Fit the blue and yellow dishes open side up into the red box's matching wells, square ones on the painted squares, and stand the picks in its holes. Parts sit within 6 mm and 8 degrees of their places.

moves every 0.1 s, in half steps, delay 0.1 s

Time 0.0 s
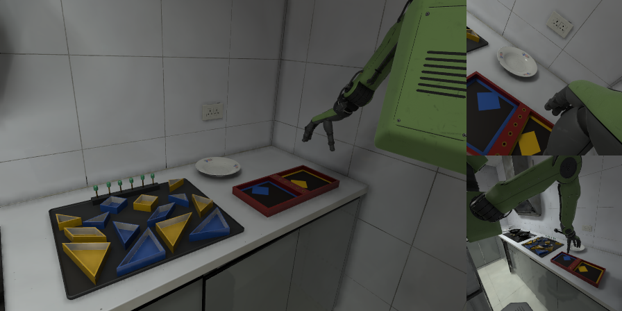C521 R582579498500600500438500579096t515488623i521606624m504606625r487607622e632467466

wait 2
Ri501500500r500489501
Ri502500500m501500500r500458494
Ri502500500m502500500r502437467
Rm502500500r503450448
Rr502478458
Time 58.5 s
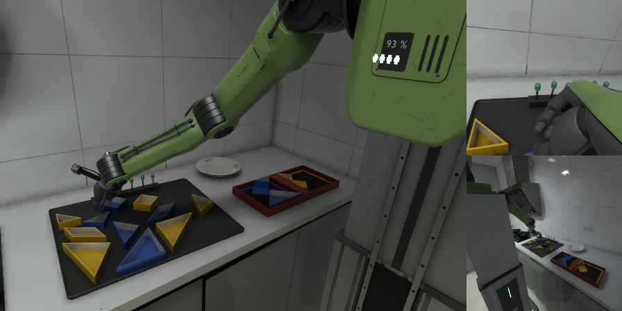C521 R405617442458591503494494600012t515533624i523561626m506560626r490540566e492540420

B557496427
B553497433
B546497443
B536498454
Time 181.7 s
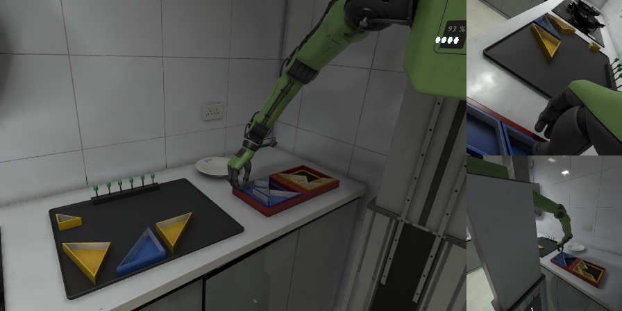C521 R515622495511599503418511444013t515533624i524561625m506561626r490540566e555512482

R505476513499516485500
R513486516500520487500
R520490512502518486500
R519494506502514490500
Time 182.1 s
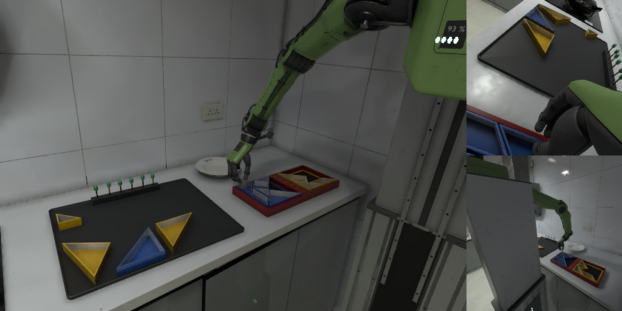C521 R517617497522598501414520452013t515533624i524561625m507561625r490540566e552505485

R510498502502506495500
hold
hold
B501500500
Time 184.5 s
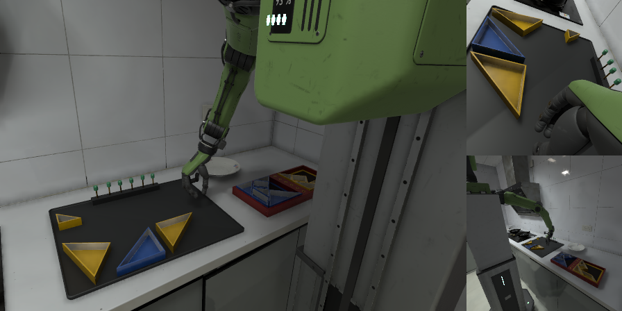C521 R479617464525597495405523478013t515533624i524561625m507561625r490540566e508502445

B501499527
R496500497 B502499540
B503499552
B503499562
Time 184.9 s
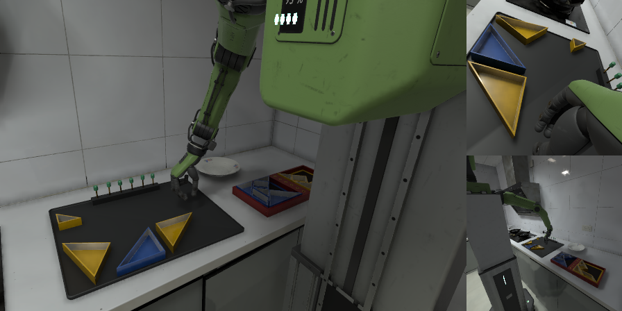C521 R468617459525597497407523471013t515533624i524561625m507561625r490540566e501503442

R499498498 B504499570
B504499575
B504499579
R499500498 B504499582
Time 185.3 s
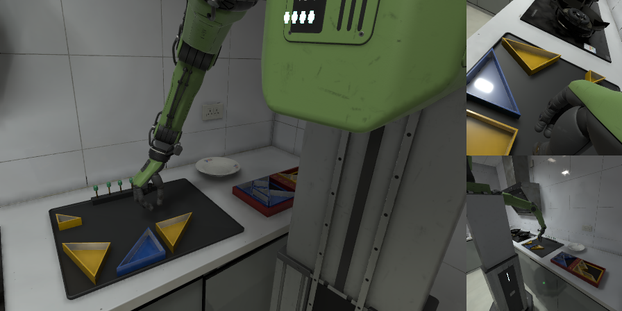C521 R444617440525597502415523452013t515533624i524561625m507561625r490540566e480502431

B505499580
B505499577
B504499572
B504499564
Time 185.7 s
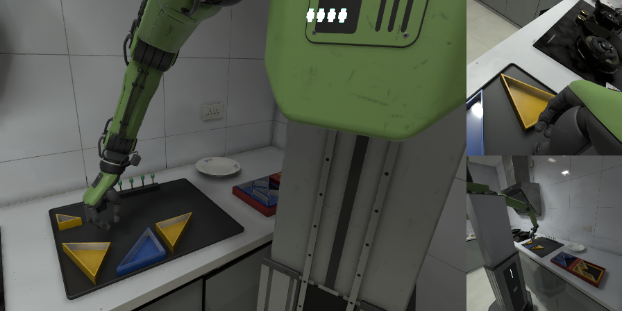C521 R419617411524597508430523433013t515533624i524561625m507561625r490540566e455502409

B503499553
B503499542
R501500502 B502499530
B502499515
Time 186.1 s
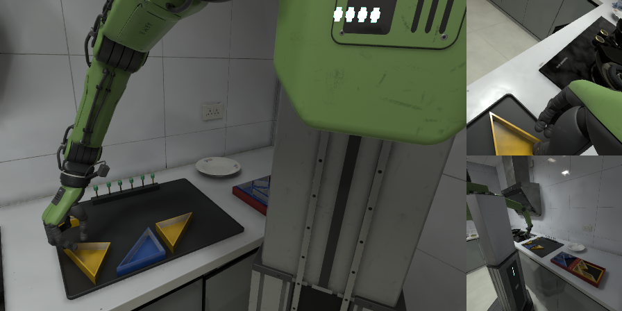C521 R410617394523597511439523424013t515533624i524561625m507561625r490540566e446502397

R502500504
hold
hold
R500500500
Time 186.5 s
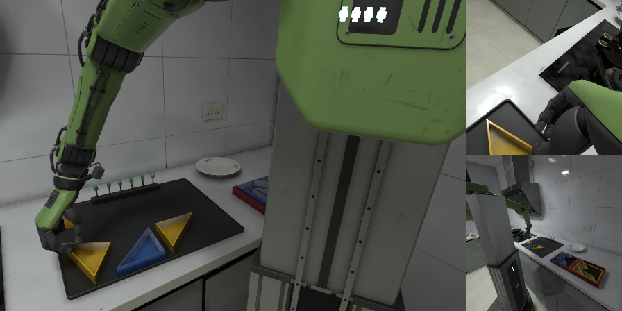C521 R410617393523597512440523424013t515533624i524561625m507561625r490540566e445502396

hold
hold
R501512502500500504500 B500500500
R503526505499500512500
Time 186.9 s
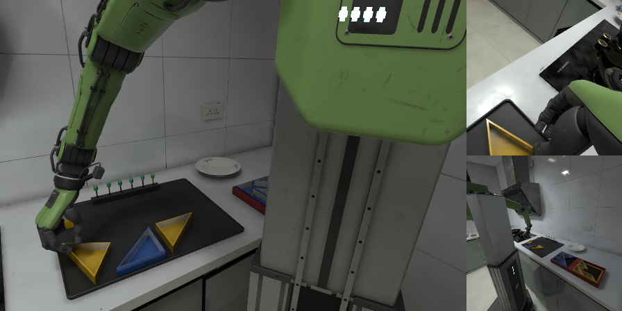C521 R410617393522597512439523424013t515533624i524561625m507561625r490540566e445502396

R505536506499502512500
R507536505499502512500
R505536502499500512500
R503534501497500513500
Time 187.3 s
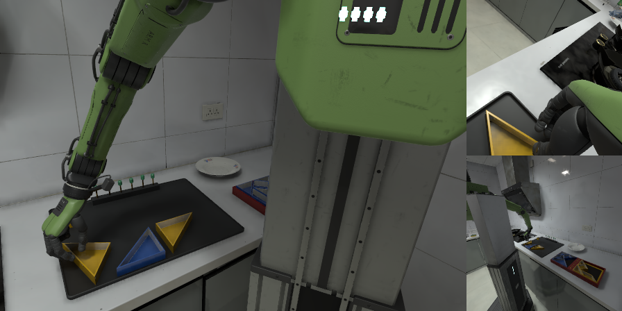C521 R411625395513599510437516424013t515533624i524561625m507561625r490540566e452512396

R500528500498500510500
R500520500499502507500
R502510499
hold
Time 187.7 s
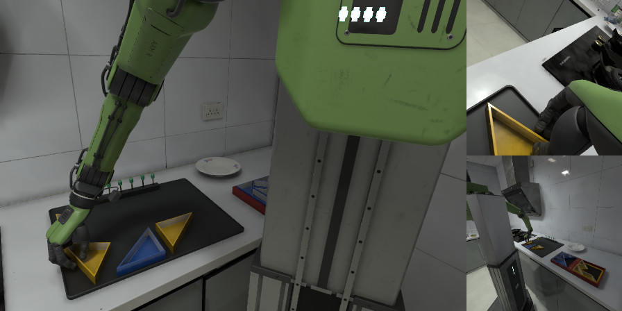C521 R410629394508599509436512424013t515533624i524561625m507561625r490540566e455518394

R500500500
hold
Rt500503500i500496500m500497500
Rt500504500i500495500m500496500
Rt500504500i500495500m500496500
Rt500504500i500495500m500496500
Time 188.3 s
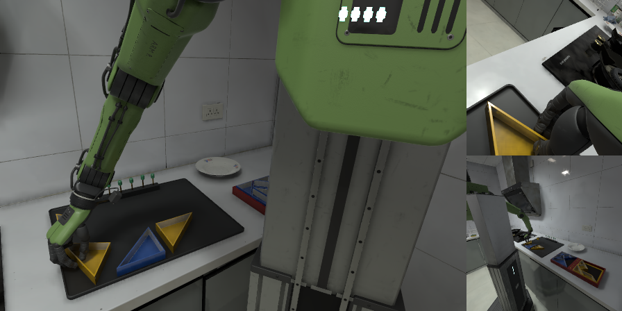C521 R410629394508599509436512424006t515537624i524556625m507558625r490540566e455518394

Rt500504500i500495500m500496500
Rt500504500i500495500m500496500
Rt500499500i500499499m500495500
Rt501505498i499497498m499499499
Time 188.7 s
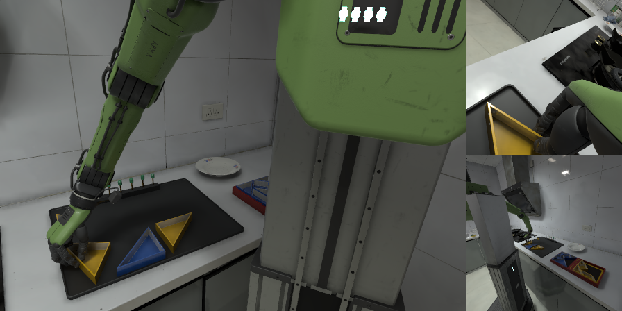C521 R410629394508599509436512424001t515538625i524553626m507554625r490540566e455518394

Rt501513496i498494498m499497498r500500498
Rt502520492i498492497m499495496r500500497
Ri498491496m499493496
Rt502519493i498490496m499492496r500500497
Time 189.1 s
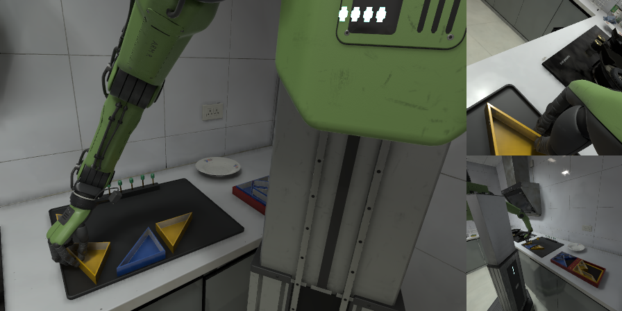C521 R410629395508599509436512424000t515540624i524553625m506554625r490540563e455518394

Rt502518493r500500497
hold
Rr500500497
hold
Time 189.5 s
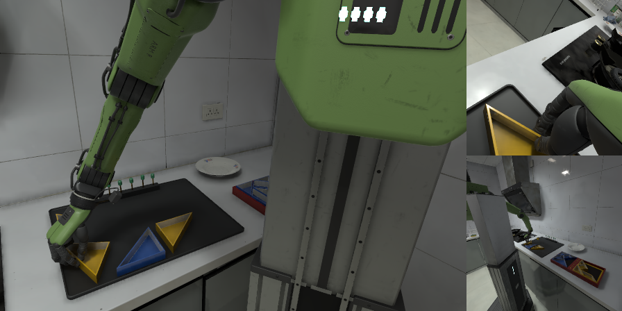C521 R410629394508599509436512424000t515539624i524552625m505553625r490540560e455518394

R500492500501500497500
R499484498502498495500r500501498
R497470499504498491500
R495458498504500487500
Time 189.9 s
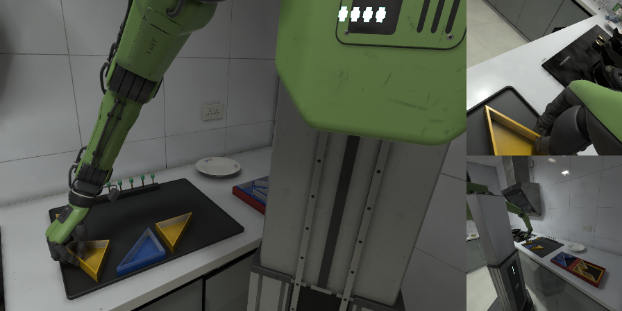C521 R410627394510599510436514424000t515539624i524552625m505553625r490541558e454516394

R496446500503500483500r500501499
R493440504499500480500
R485444523494506483500
R478452545489516488500r500501499
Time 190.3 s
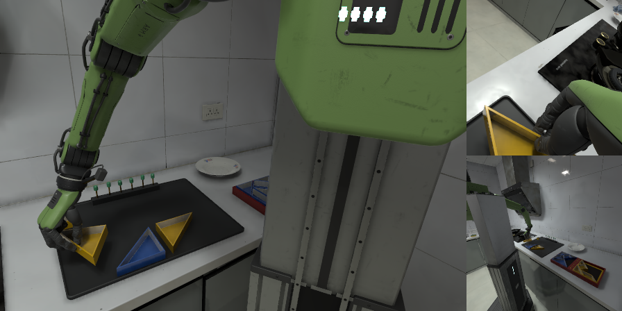C521 R409616395522597511439523424000t515539624i524552625m505553625r490542556e447504396

R483462560488526490500
R498470559491530491500
R516490541496528491500
R525504519500520491500
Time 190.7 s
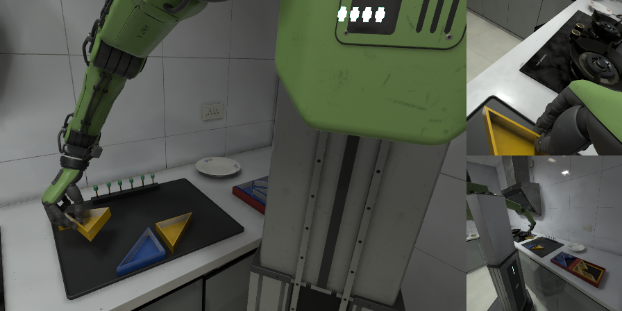C521 R407609406530595499427523435000t515539624i524552625m505553625r490543556e447505396

R520508504502512495500
hold
hold
hold
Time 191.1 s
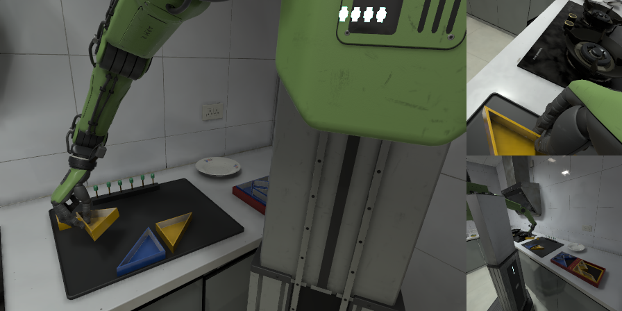C521 R410610407533594497423525441000t514539624i524552625m505554625r490543556e449505397

B500500497
B500500487
B500500471
R502498504 B500500456
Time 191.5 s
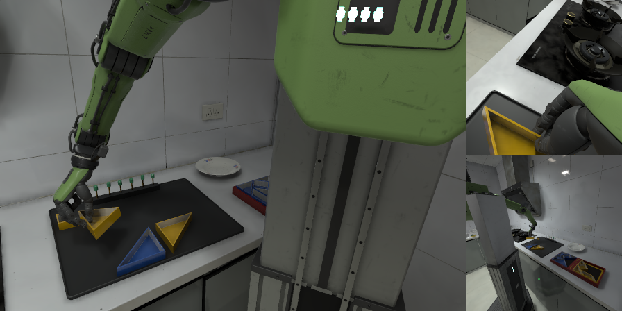C521 R412610410533594497422525442000t514539624i524552625m505554625r490543556e449505398

R503500505 B500500444
B500500434
R503500501 B500500427
B500500424
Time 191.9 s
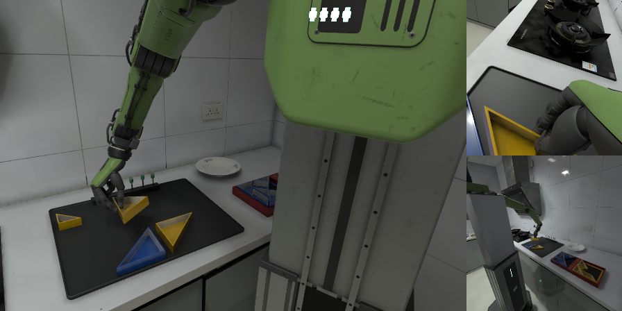C521 R430611434532594490412525459000t514539624i524552625m505554625r490543556e465505415

B500500424
R500498500 B499500427
B499500434
B499500443
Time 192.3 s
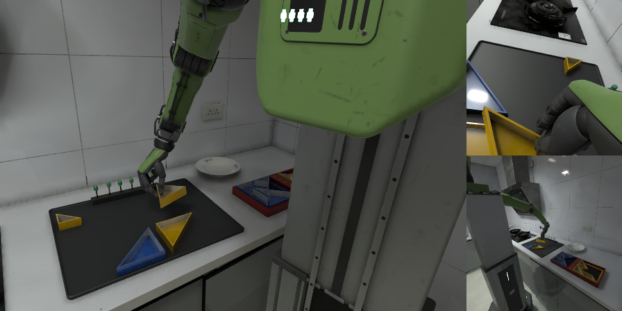C521 R454611455529594484406525478000t514539624i524552625m505554625r490543556e484505429

B500500455
R498498496 B500500470
Ri497490496 B500500486
R496498496 B496500497
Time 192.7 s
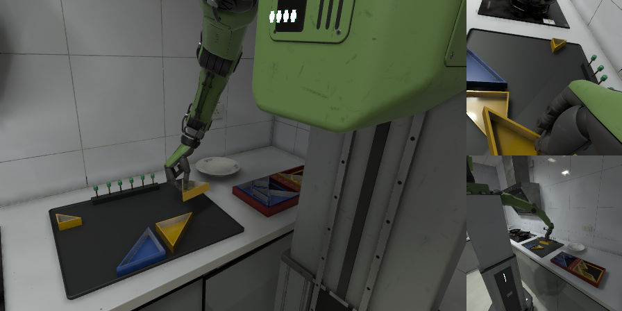C521 R466611462527594481404525487000t514539624i524552625m505553625r490543556e494505434

B487500501
B475500500
B463500498
B453500497
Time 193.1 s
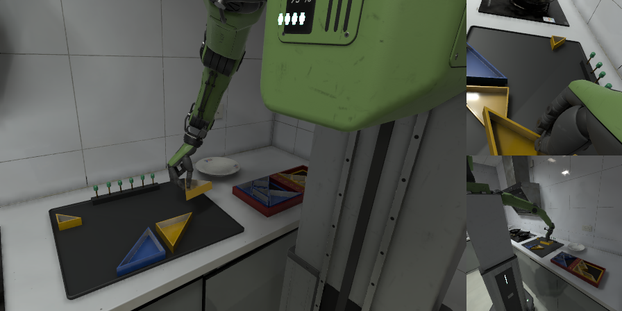C521 R469610465528594481404526487000t514539624i524552625m505553625r490543556e496505437

B445500497
B438500497
B434500497
B432501498
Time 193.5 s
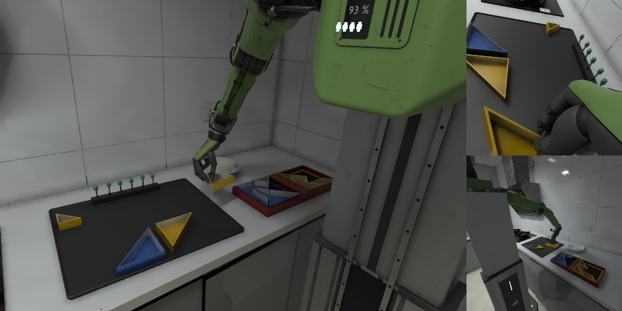C521 R491610483527594481404525487000t514539624i524552625m505553625r490543556e520505455

B431501499
B432500500
R500498500 B437500502
B444500500
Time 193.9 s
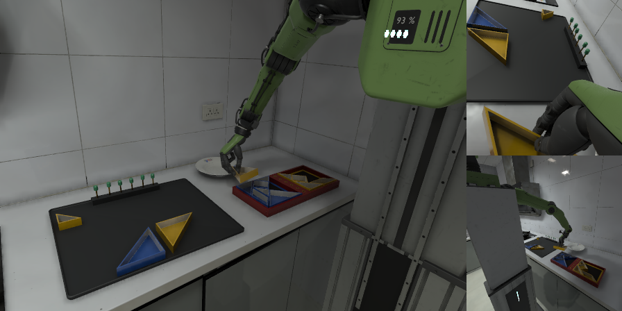C521 R511611499527594481404525487000t514539624i524552625m505553625r490543556e537505469

B452500499
B462500500
B473500500
B485500500
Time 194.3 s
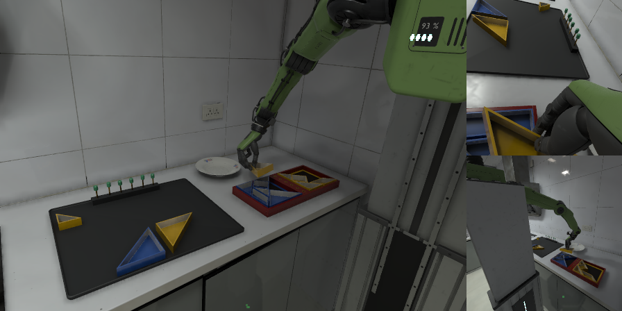C521 R527611512527594481404525487000t514539624i524552625m505553625r490543556e555505483

B494500497
B497500487
B495500471
B492501454
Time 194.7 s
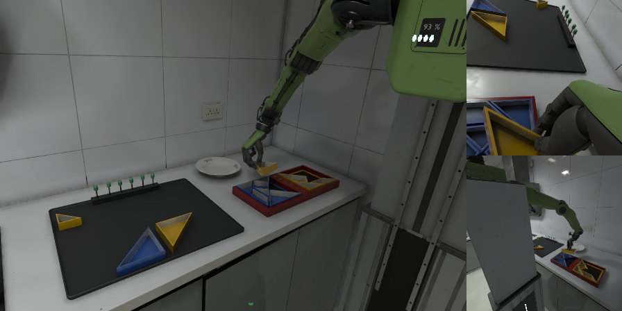C521 R533610515527594480404525491000t514539624i524552625m505553625r490543556e561505487

R510500506 B489501441
B486501432
B485501429
Rt501519492i497489495 B486501429
